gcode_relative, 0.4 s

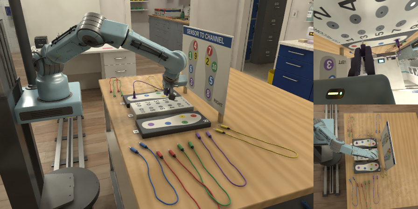R 563 -263 91, 1 53 -85, -100 1 0, 11. Base. Camera 205 -1212 480, 28 87 -41, 95 -31 0

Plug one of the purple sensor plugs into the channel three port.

G91 G1 X0.1 Y0.1 Z-12.8 A0.0 B0.0 C0.0 S0.0
